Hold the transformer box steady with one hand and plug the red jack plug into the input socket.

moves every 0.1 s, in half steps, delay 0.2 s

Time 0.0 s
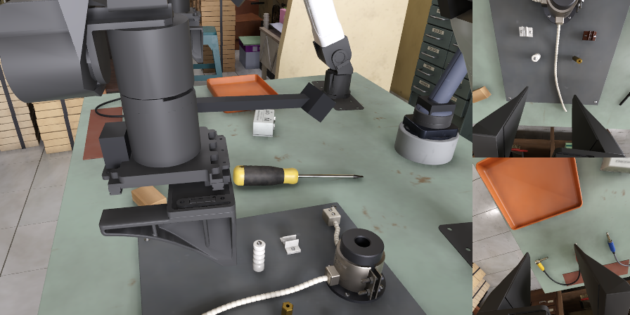C530 R478563466502600499513499401075 L497565320501600501513501401075

hold
R508500493501490503500
R524498481503476504497
R546500461502454505500
R568498437501432507500
R580496418500412509500
R587500410499402511496
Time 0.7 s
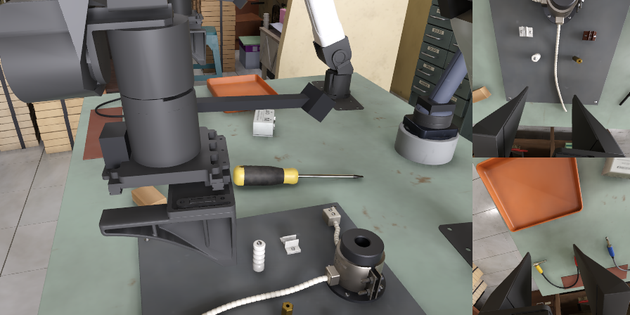C530 R480565465504600500519500402072 L497565320501600501513501401075

R586508408497396510500
R585514410497394510500
R582518408495396509500
R580524402493398508500
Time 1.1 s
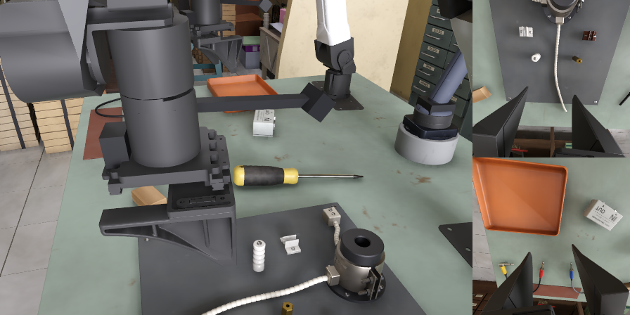C530 R495565451502600501558500419068 L497565320501600501513501401075

R572532409492406507500
R556542421493418505500
R538550446495436502500
R523556462498454499500
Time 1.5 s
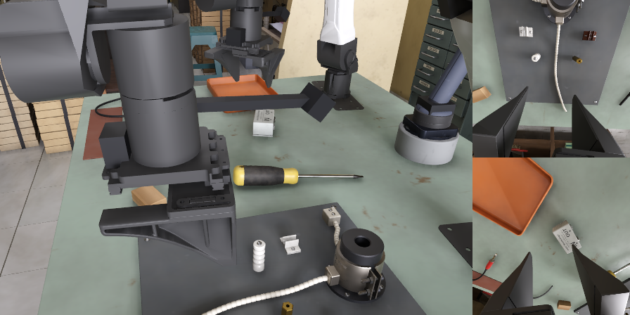C530 R509569437501600500590499457068 L497565320501600501513501401075

R511550476501470498500
R503540486
hold
hold
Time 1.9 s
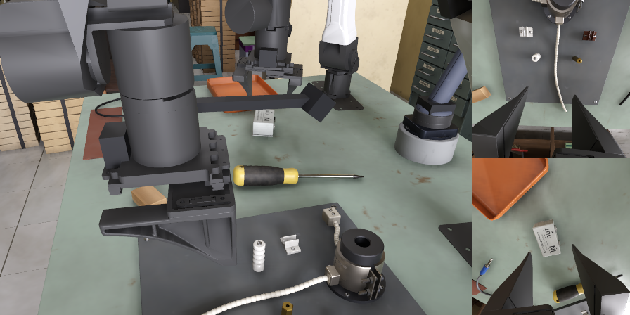C530 R515576430501600500599499483068 L497565320501600501513501401075

R501516498
R498526504504494493500
R494540511506494489500
R494554515507496488500
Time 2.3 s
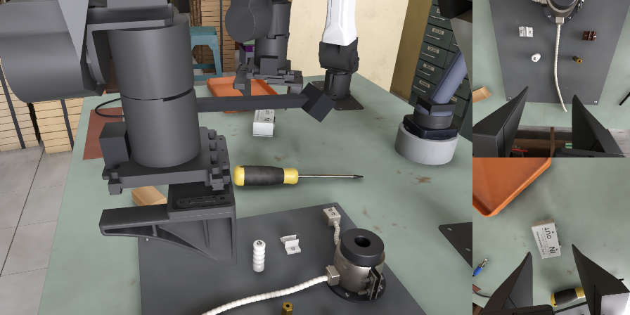C530 R514577429501600499599499485068 L497565320501600501513501401075

R494562515506496489500
R496558512
R497550505
hold
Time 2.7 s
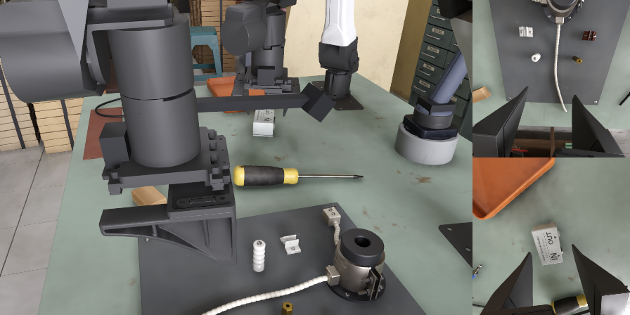C530 R514582430505600502599496486068 L497565320501600501513501401075

hold
R497518501
R499514502499498497460
R500514504500498496460
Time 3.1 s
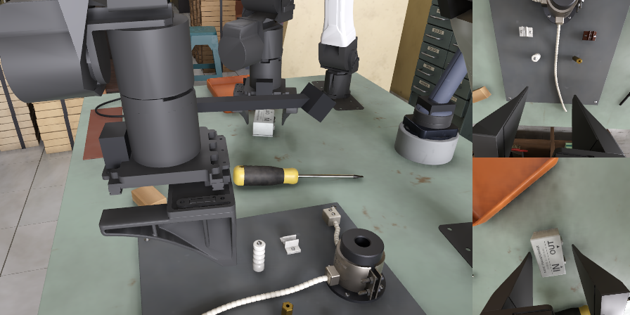C530 R513587431506600503599495487068 L497565320501600501513501401075

R502514505502500496460
R502512505502500496490
R502512505502500496490
R502512505502500496490
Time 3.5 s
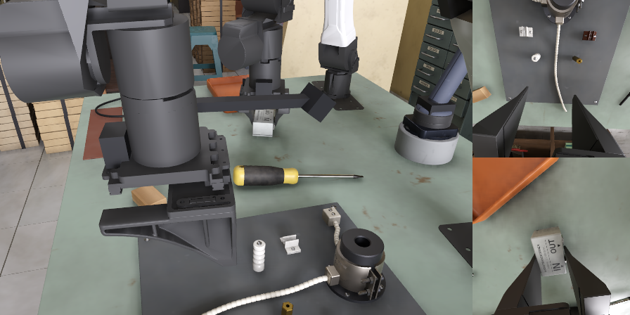C530 R513587430505600502599495487042 L497565320501600501513501401075

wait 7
R496490498498514499500
R493470492495532502500
R491462491494562503500
R491462491494590506500
R496474500498612508500
R501486512501626507500
R502488513503634506500
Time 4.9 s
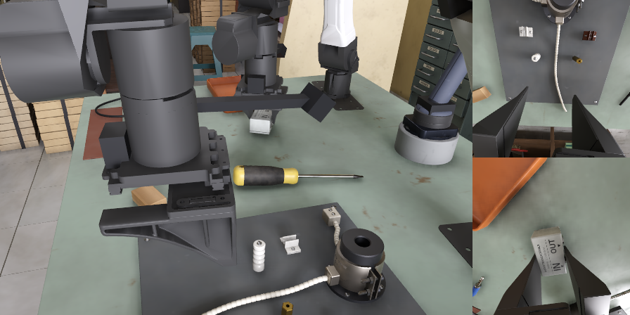C530 R512585430505600500595496470042 L497565320501600501513501401075

R502488513503638506500
R502488513503640506500
R503488511503642506500
R501490510502642505500
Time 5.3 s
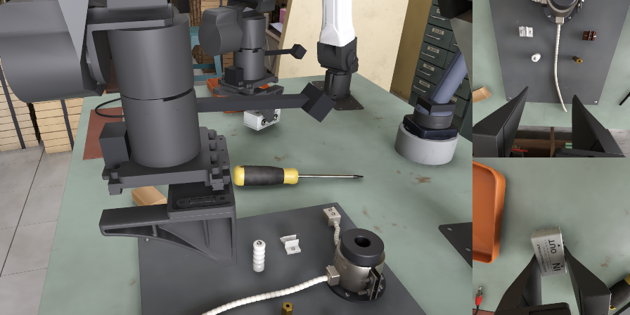C530 R512584432503600500565498424042 L497565320501600501513501401075

R499492506502642505500
R499496506502642505500
R498498504503642504500
R498498499501642503500
